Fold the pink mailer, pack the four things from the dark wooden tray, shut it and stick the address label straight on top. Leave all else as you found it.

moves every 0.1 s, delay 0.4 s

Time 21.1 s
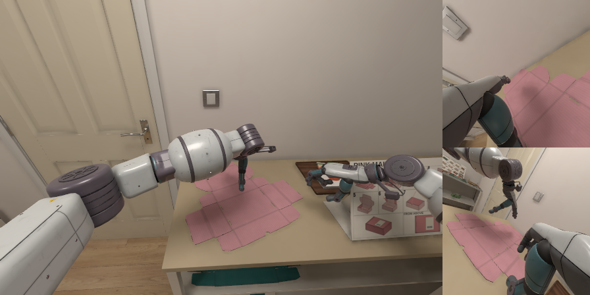C532 R597627372474595516429470564040t523517645i522599646m508554593e668586243 L519633401490599489527492404119t519535642i537328626m506314629e435578318

R500504498 L509530509e518513497
R500502498 L504516505
hold
hold
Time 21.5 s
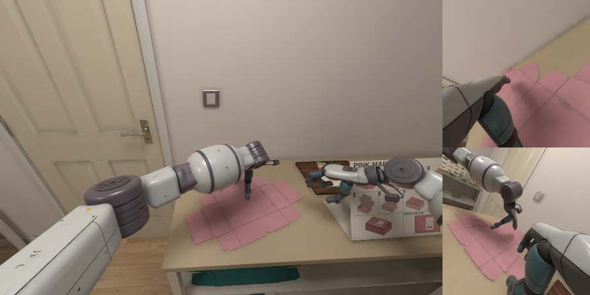C532 R597628372474595516429469564040t523517645i522599646m508554593e668586242 L525651407490599489527492404119t519535642i537328626m506314629e446584317

hold
hold
hold
L501500500
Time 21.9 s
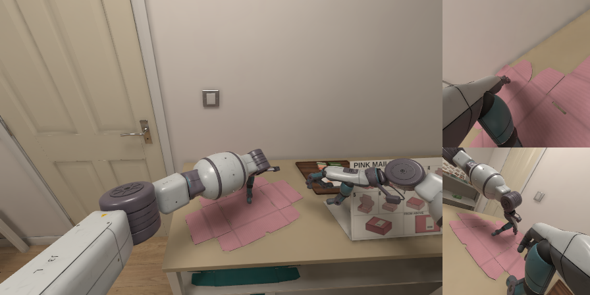C532 R597629371473595516429469563040t523517645i522599646m508554593e668587242 L527659409490599490527493404119t519535642i537328626m506314629e450587316

L501500500
R500500501
hold
hold
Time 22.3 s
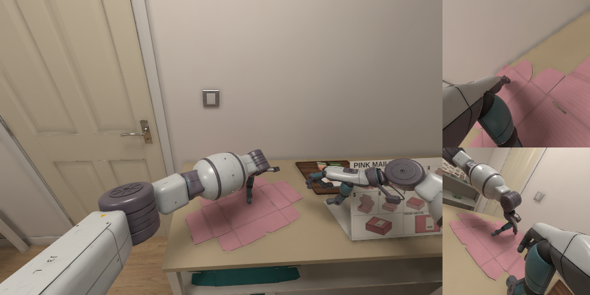C532 R597629371473595516429469563040t523517645i522599646m508554593e668587242 L527659409490599490527493404119t519535642i537328626m506314629e450587316

hold
L500509501
L499517501
L499520500
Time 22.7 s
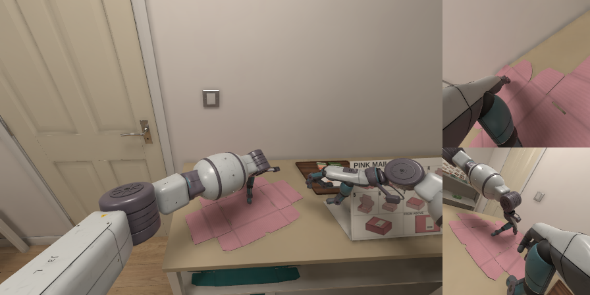C532 R597629371473595516429469563040t523517645i522599646m508554593e668587242 L528659409490599490527493404119t519535642i537328626m506314629e451588316

L500516501
L500511500t500503498
Lt502503498m501501502
Lt503503498
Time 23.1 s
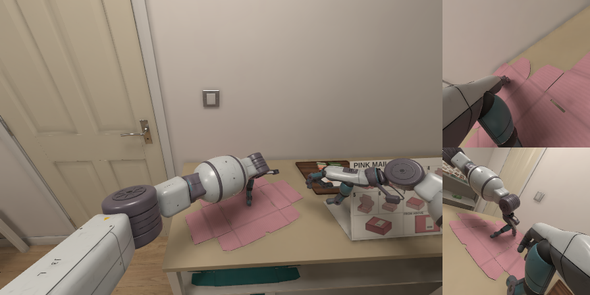C532 R597629371473595516429469563040t523517645i522599646m508554593e668587242 L527664410490599490527493404119t519536642i537328625m506313629e452590315

Li501501501m502503504
R498500501 L499509499499500500500t502500500i501502501m502504505
R490500497500502500500 L499507499t499498501m503505505
R480501493500503500500 L499506499
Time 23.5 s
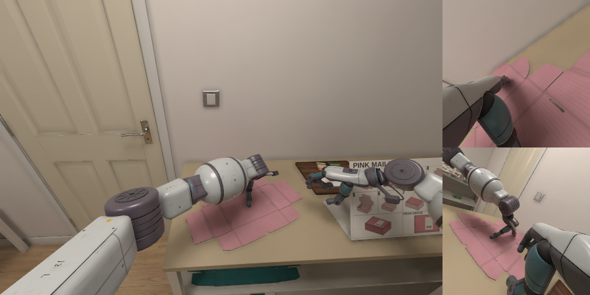C532 R597629372473595516429469563040t523517645i522599646m508554593e668587243 L528665411490599491527494404119t517538639i536327625m506312628e453591316

R475502491500504500500 L494506497498501500500t490496501i499500501m500500499
R475501491500504500500 L488506494498503499500t488497500i499503504
R475501491500504500500e504488500 L480506491499504499500i498505505m498501499e471502498
R474500491500504500500 L474505489499505500500t492497500i497506506m496504503e464501497
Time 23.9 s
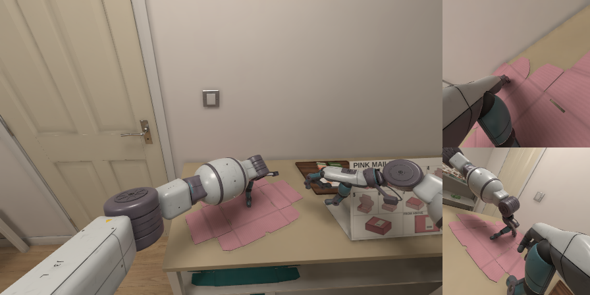C532 R595629370473595517430469564040t523517645i522599646m508554593e668587242 L527665411490599491527495404119t517539638i537328625m507313629e452591316

R473500491500503500500 L471505488498505500500t494497501i497507507m496505506e463502496
R473501491501503500500 L471505488498505499500t496497501e463503494
R475501492501504500500 L472505488498505499500e464502493
R475502491500504500500 L471507488498505500500t494500498i501498497m503499499e466502492
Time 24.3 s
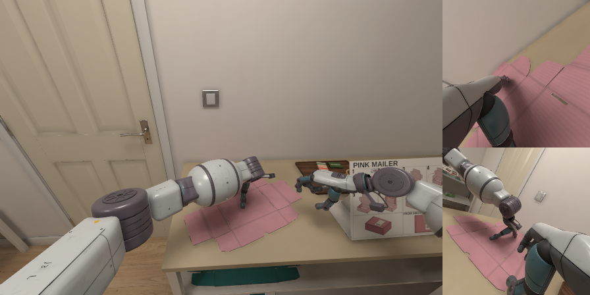C532 R584630366474595518434469568040t523517645i522599646m508554593e669583241 L522665408489599492523495403119t507537638i537328626m506313627e446591315

R474502491499503500500 L471507487497505500500t492498499i502495494m505498498e467502492
R474501491500503500500 L471506487497505500500t490497499i503495494m506498498e467501491
R474501491500504500500 L472505488498505499500t491496499i502497496m504501501e468500490
R474501490500504500500 L472504488498505499500t492496499i500501501m499505505e468499489
